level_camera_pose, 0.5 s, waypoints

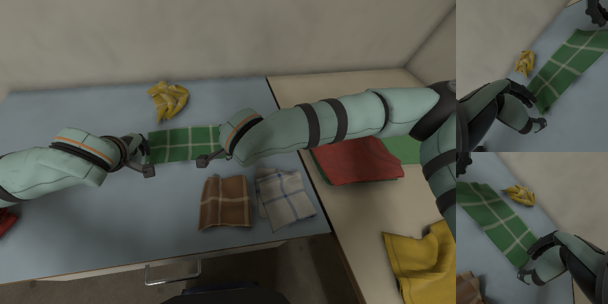R 6 396 286, 0 100 5, -18 -5 98, 32, tips 12 17 104, 18 62 105, 3 62 105. L -198 396 250, 0 100 5, 10 5 -99, 31, tips 13 -17 104, 18 -61 105, 3 -61 105. Base. Head -5 38. Camera 565, 2 82 57, 100 -3 0
R502599321500600505482495598032t500500500i500500500m500500500 L451599312500600505510505401031t500500500i500500500m500500500 B500500500 E500500

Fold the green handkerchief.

R503591326499600502453498588039t500496500i500504500m500504500 L447591315501600501480502402040t500504500i500496500m500495500
